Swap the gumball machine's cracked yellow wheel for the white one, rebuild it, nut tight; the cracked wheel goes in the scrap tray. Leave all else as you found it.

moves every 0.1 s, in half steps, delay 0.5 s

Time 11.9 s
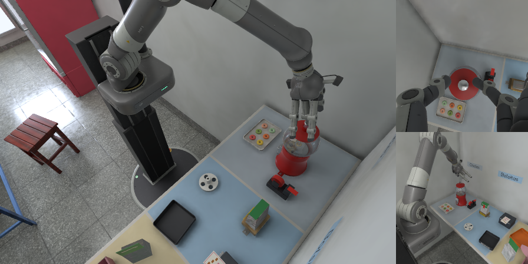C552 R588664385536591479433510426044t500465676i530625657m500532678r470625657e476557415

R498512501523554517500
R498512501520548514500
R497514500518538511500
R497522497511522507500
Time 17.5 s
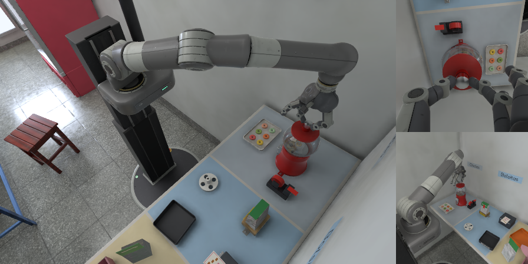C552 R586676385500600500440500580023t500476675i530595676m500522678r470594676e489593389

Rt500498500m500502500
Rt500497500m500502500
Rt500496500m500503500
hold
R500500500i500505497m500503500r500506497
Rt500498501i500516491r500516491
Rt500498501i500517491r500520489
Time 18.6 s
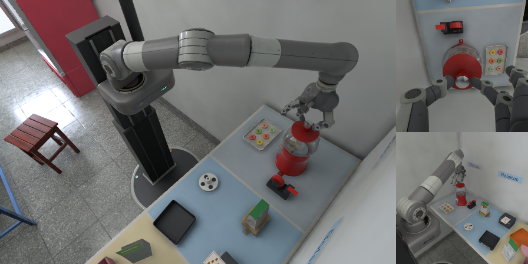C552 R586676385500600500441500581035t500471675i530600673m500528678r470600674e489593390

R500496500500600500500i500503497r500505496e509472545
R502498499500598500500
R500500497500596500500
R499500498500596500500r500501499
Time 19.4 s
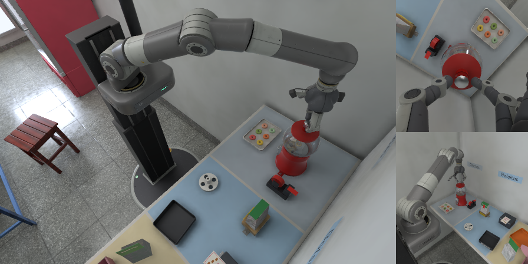C552 R586676385499600501542500591037t500469676i530624657m500529678r470623659e491586400

R500500500500600500500
R498500501500602500500
R497500500500602500500
R499500498500600500500
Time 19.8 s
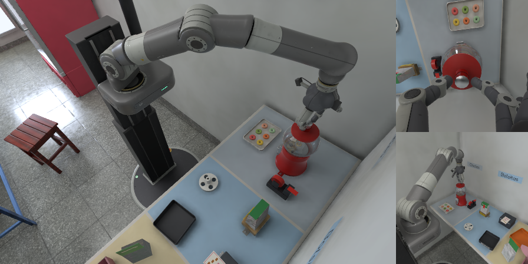C552 R586676386500600501593500538037t500469676i530624657m500529678r470623659e492585403

R500500500500600500500
R500498500500602500500
R501498502500602500500
R500500500500600500500e502498512
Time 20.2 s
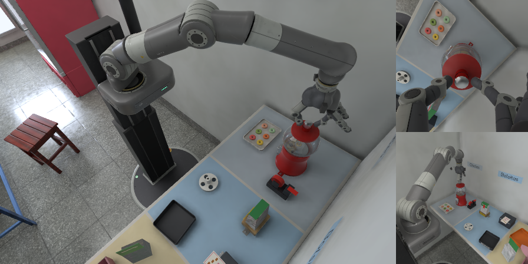C552 R586676385500600501592500462037t500469676i530624657m500529678r470623659e493583406

R500502500500600500500
R499500498500600500500
R498498501500600500500
R498498501500602500500
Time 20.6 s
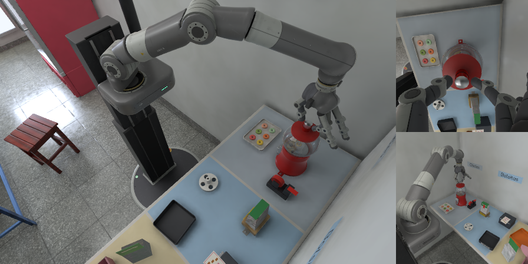C552 R586676385500600500538500408037t500469676i530624657m500529678r470623659e494583410

R500500500498602501500
R500502500498600501500
R500500500500600500500
R499500498500604500500
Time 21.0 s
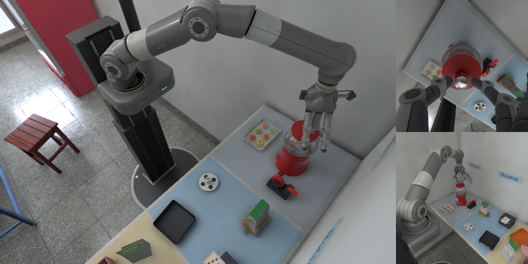C552 R586676385501600500463500407037t500469676i530624657m500529678r470623659e494582414

R500500500500594500500
R500500500500556500500
hold
hold
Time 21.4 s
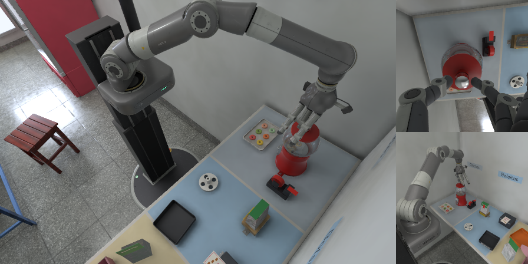C552 R586676386500600500408500460037t500469676i530624657m500529678r470623659e496583418

hold
hold
Rt500505500m500494500r500502498
hold
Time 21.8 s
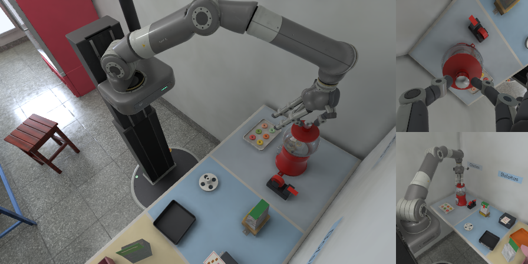C552 R586676386500600500400500505037t500469676i530624657m500529678r470623659e497584421

Rt500505500m500494500
Rt500505500m500495500
Rt500501500m500497499
Rt500509497i500497503m500484494r500501499
R500500500500490500500t500517493i500494505m500472488r500497502
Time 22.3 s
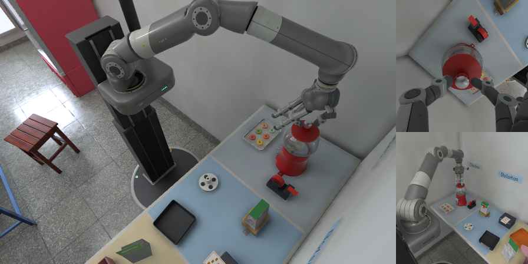C552 R586676385500600500400500504033t500470676i530624657m500527678r470622659e497584421

R500500500500452500500t500519492i500493506m500470486r500493505
R500498500500412500500t500518493i500492506m500471488r500492506
R500498500500398500500i500492506m500472488r500495504
R500496500500398500500i500492506m500471488r500498501
R500496500500398500500i500492505
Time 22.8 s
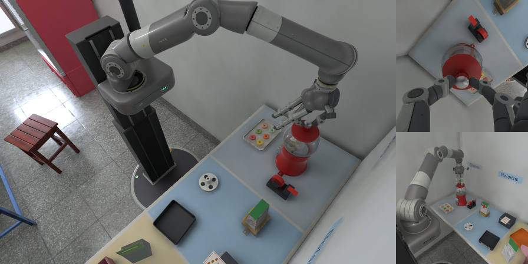C552 R586676385500600500400500503025t500474676i530623658m500522678r470621661e497584421

R500498500502398499500i500492505e489494475
R500498500502398499500i500492505m500472488r500496502
R500498500500398500500i500492505r500494504
R500498500500400500500t500517494i500492504r500493504
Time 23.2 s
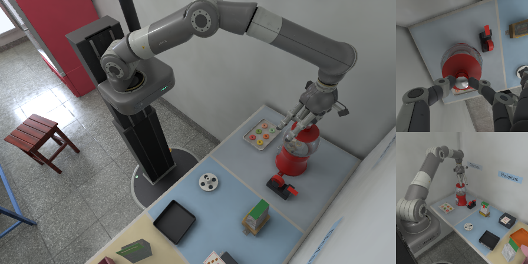C552 R586676385500600500418499443023t500475675i530614665m500522678r470609670e496583417

R500498500500400500500i500494503r500495503
R499498498500398500500i500495502m500473488r500498501
R499498498500398500500i500496502r500498501
R500498500500398500500m500473489
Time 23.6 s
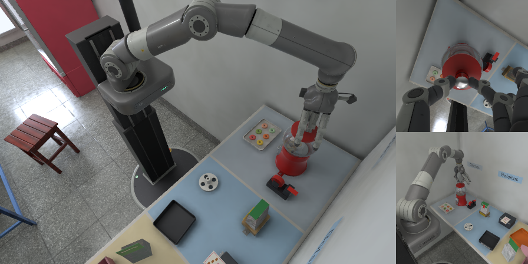C552 R586676385500600500483500401023t500475675i530604672m500522678r470607671e494582413

R499498498501400502500
R499498498501400502500
R499498498500398500500
R499498498500398500500
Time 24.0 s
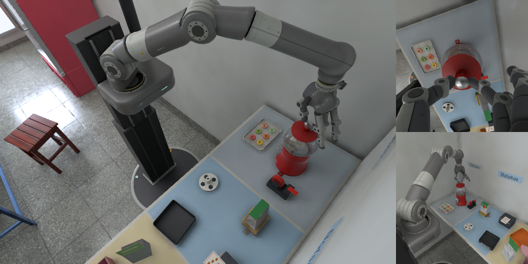C552 R586676385500600500557500418023t500475675i530597675m500522678r470601674e493582409

R499498498500398500500t500516494m500474489r500498500
R499498498500400500500
R499498498500402500500m500475489r500498501e496508480
R499498498500404500500r500497501
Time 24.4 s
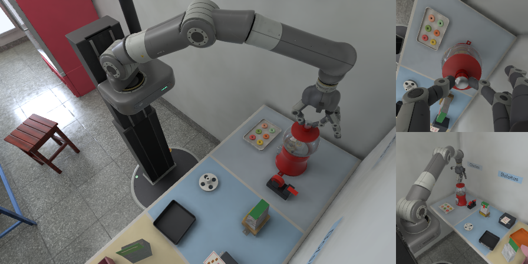C552 R586676386500600500598500482023t500475675i530595676m500521678r470600674e492583405

R499498498500404500500
R499498498500402500500
R502498499500402500500
R502498499500402500500
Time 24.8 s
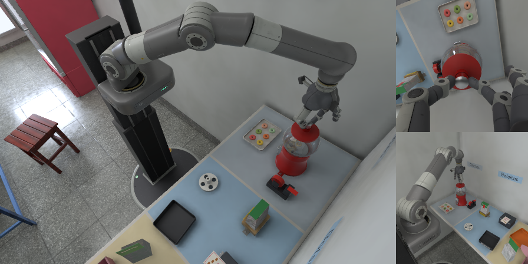C552 R586676386500600500583500556023t500475675i530595676m500522678r470598675e491584402

R499498498500400500500e495512475
R500498500498398501500e493528458
R502498499500416500500e492530460
R502498499500458500500
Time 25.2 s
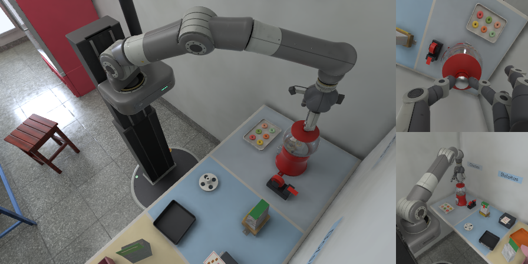C552 R586676386500600500523500597023t500475675i530595676m500522678r470595676e491586399

R500498500
R500498500500500500500m500473488
hold
hold
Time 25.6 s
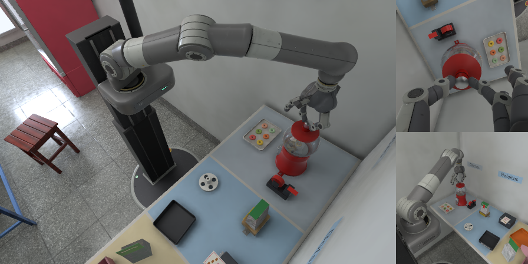C552 R586676386499600500450500587023t500475675i530595676m500522678r470595676e489590392

Rt500509497m500485495
Rt500501500m500498500
Rt500499500m500501500
Rt500497500m500502500
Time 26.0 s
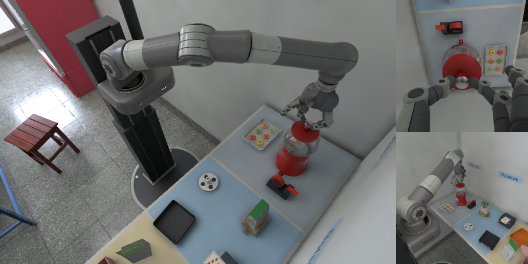C552 R586676385499600500440500580023t500476675i530595676m500522678r470595676e489591391

Rt500496499m500503499
Rt500495500i500507497m500505500r500507497
Ri500517491r500516491
Ri500517490m500503500r500517491
R498500501500520500500i500516490r500516490
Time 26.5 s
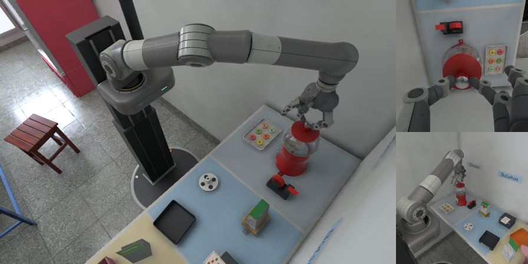C552 R586675385499600500441500581027t500474676i530595676m500525679r470595676e489591392

R498502501500562500500i500514490r500514490e506478529
R500500500500594500500i500512491r500511491e511466553
R503496500499602498500i500507494r500508493
R500496500500598500500
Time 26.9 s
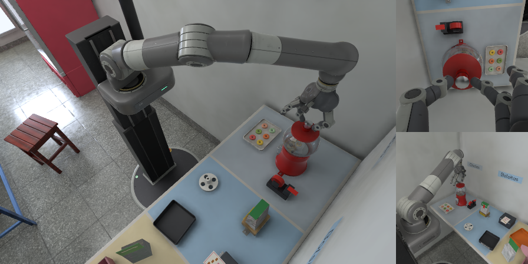C552 R586675385499600500441500581036t500470675i530605671m500529678r470605671e489591392

R497500497500596500500i500502498
R499500498500598500500r500501499
R498500501500598500500
R500498500500598500500i500502498
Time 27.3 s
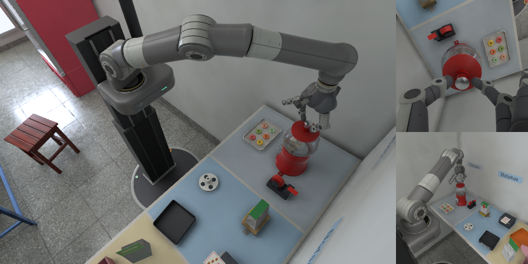C552 R586676386500600500488500599037t500469675i530622660m500530678r470621660e491586399

R499500498500600500500i500503497
R499500498500602500500
R500500500500602500500
R500500503500600500500i500504496
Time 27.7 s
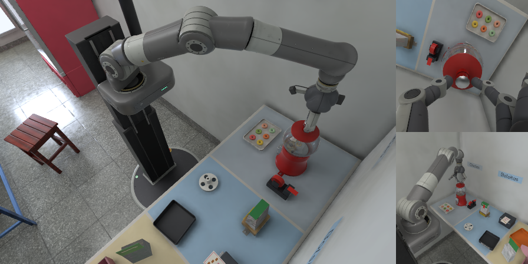C552 R586676385500600500560500580037t500469675i530623659m500530678r470624657e491585402

R500500500500600500500
R500498500500600500500
R500498500500600500500
R500500500500600500500
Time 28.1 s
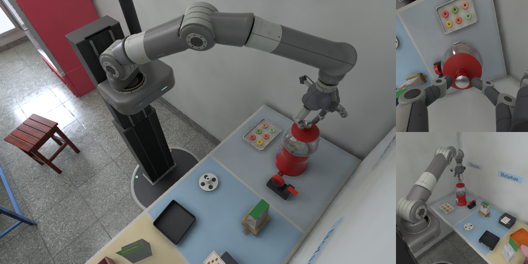C552 R586676385500600500599500515037t500469675i530622659m500530678r470624657e492584405

R499500498500602500500
R499500498499602498500
R498500501499600498500
R498498501500600500500
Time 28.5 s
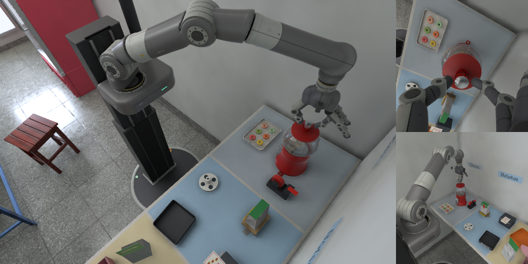C552 R586675385500600500581500442037t500469675i530622659m500530678r470624657e493583409

R500500500500602500500
R500500500500602500500
R500500500500602500500
R500500500500602500500
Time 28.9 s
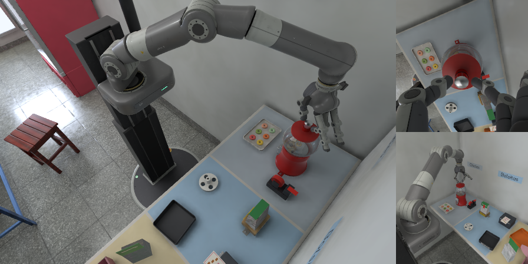C552 R586676385501600500516500401037t500469675i530622659m500530678r470624657e494582413

R500500500500604500500
R500500500500606500500
R500500500500600500500
R500500500500564500500
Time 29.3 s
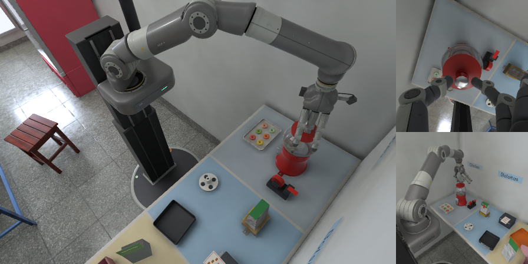C552 R586675385500600500442500419037t500469675i530622659m500530678r470624657e495582417

R500500500500524500500
hold
hold
hold
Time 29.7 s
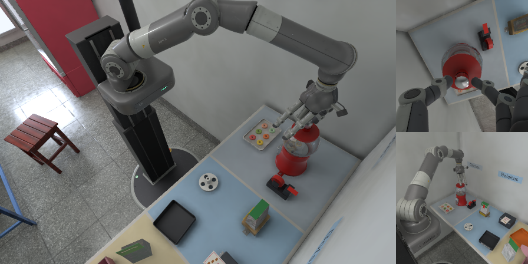C552 R586676385500600500401500485037t500469675i530622659m500530678r470624657e497584422

hold
Rt500504501i500503498m500495500
hold
Rt500504500m500495500
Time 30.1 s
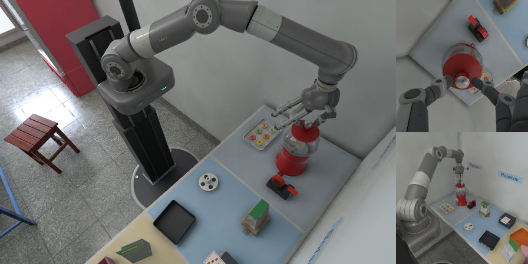C552 R586676386500600500400500505037t500469675i530622659m500530678r470624657e497584423

Rt500506500m500495500
Rt500503499m500496499
Rt500509497i500496503m500486495r500498503
Rt500517493i500493506m500474489r500495504
Rt500521491i500492506m500468485r500493506
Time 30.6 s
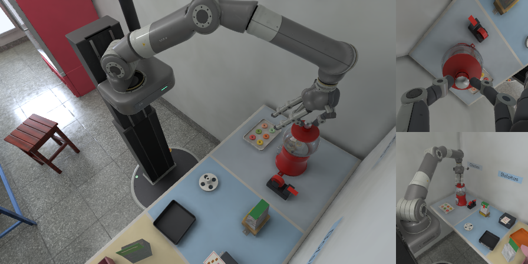C552 R586676385500600500400500505029t500473676i530624657m500525678r470624657e497584422

R500498500500480500500i500492506r500492506
R500496500500436500500t500522491i500492506m500467485r500492506
R500496500500404500500i500492505m500466484r500492506
R500496500500394500500i500492505r500492505
R499496498500394500500i500492505r500492505
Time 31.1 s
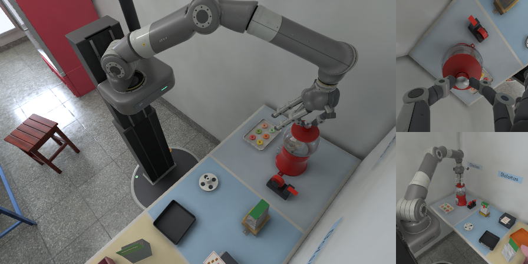C552 R586676385500600500400500505024t500476675i530619662m500523677r470620661e497584422

R499498498500396500500i500492505r500492505
R499498498502398499500i500492504r500492505e489494472
R499498498502400499500i500492504r500492504
R499498498500400500500i500493504r500492504
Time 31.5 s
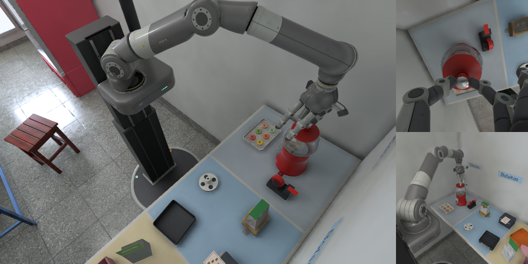C552 R586676385500600500416500445023t500476675i530609668m500523677r470611667e496583419

R500498500500398500500
R500498500500398500500
R499498498500398500500
R499498498500400500500i500499500r500498501
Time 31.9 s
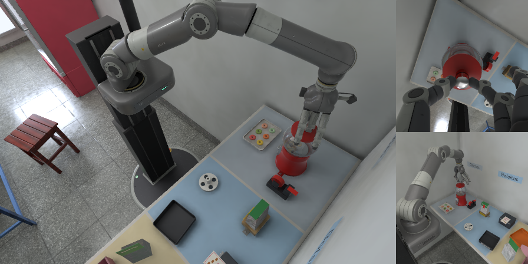C552 R586676386500600500481500402023t500476675i530600674m500522677r470601673e495582414

R499498498500400500500
R499498498500398500500
R499498498500398500500
R500498500500398500500
